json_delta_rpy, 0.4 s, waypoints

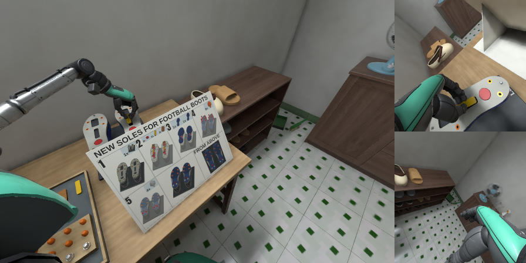R 481 -335 551, 0 0 -100, 100 0 0, 96, tips 15 -12 123, 21 106 124, 4 106 125, -13 107 122, -28 104 102. L 497 488 159, -13 10 -99, -77 61 17, 3, tips 15 -37 124, 24 -54 125, 6 -55 124, -10 -42 56, -22 -42 51. Base. Head 20 39. Camera 127 29 555, 66 27 -71, 34 -94 -4

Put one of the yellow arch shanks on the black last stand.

{"right": {"position": {"x": -0.1, "y": -0.1, "z": 0.0}}, "left": {"position": {"x": 3.0, "y": -0.1, "z": -12.5}, "rotation": {"roll": -0.1, "pitch": 0.3, "yaw": 2.5}, "grip": 0.00, "thumb": {"thumb_x": 2.0, "thumb_y": -13.3, "thumb_z": -4.9}, "index": {"index_x": -1.2, "index_y": 5.3, "index_z": -1.9}, "middle": {"middle_x": -0.7, "middle_y": 4.9, "middle_z": -1.9}, "ring": {"ring_x": -0.5, "ring_y": 0.5, "ring_z": 0.6}, "little": {"little_x": 0.4, "little_y": 0.0, "little_z": -0.1}}}
